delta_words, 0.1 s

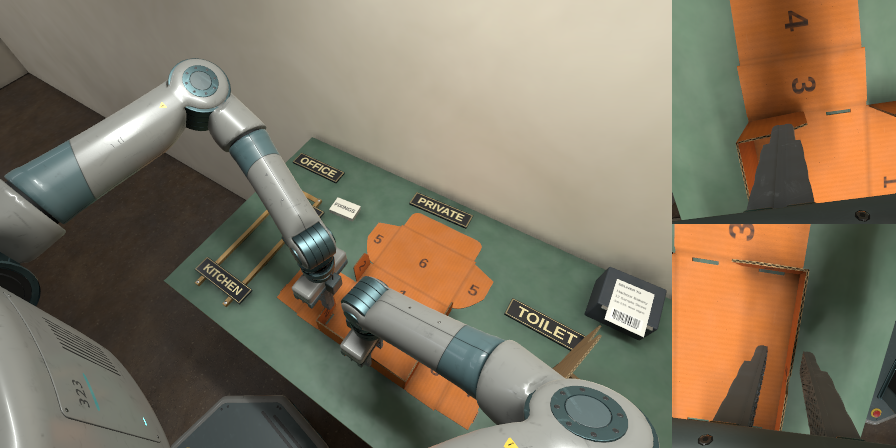R -1 860 265, 1 100 1, -59 1 -81, 35. L -98 866 386, 0 100 0, 59 0 81, 0. Base. Camera 946, -7 81 58, 100 9 0

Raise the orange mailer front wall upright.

R left 3 down 33 near 6 tipaway 0 L left 2 down 5 near 1 tipaway 0 B500500500
